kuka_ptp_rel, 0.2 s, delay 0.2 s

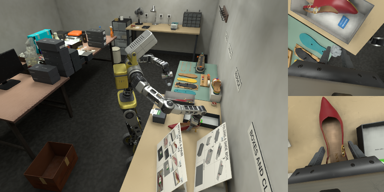R joints 57 49 -66 53 -96 95 -153, 440 -417 46, -32 16 -93, 45 89 -1, 75. L joints 69 36 -76 115 -117 87 -28, 425 84 170, 24 -13 -96, -94 21 -26, 35. Torso joints 470. Base. Camera -133 -1363 1141, 16 79 -59, 98 -21 -1

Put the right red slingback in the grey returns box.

R: PTP_REL {A1 -0.02, A2 0.07, A3 0.02, A4 0.12, A5 0.02, A6 0.00, A7 0.06}
R: GRIP(31.1)
L: GRIP(32.2)
